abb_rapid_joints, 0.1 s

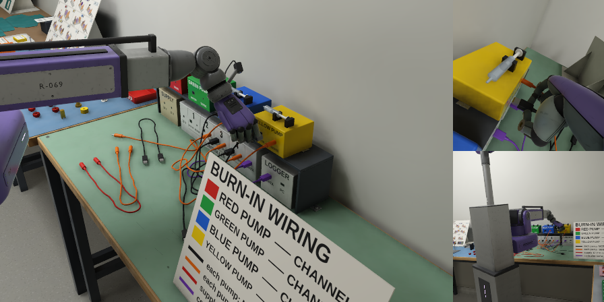R joints -17 85 83 -34 -70 97, 687 104 958, 22 16 -96, 40 -91 -6, 0, tips 18 35 104, 19 60 104, 7 33 70, -8 28 64, -17 31 56. Torso joints 704. Base. Camera 443 -879 1530, 16 84 -51, 98 -19 -1
MoveAbsJ [-17.3,85.0,82.6,-34.2,-70.1,96.6], vmax, fine, tool0;
g_MoveTo 0.0;
Set_thumb [18.2,34.6,104.1];
Set_index [19.4,60.1,104.5];
Set_middle [6.9,32.6,69.7];
Set_ring [-7.8,28.2,63.5];
Set_little [-16.9,30.7,56.0];
Set_torso [703.7];
Set_base [0.0,0.0,0.0];

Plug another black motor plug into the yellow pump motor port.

MoveAbsJ [-17.4,85.1,89.9,-33.9,-70.1,97.3], vmax, fine, tool0;
Set_thumb [19.1,43.7,98.2];
Set_index [20.7,50.7,99.3];
Set_middle [6.9,32.8,69.2];
Set_ring [-7.8,27.9,62.5];
Set_little [-16.7,30.6,56.3];
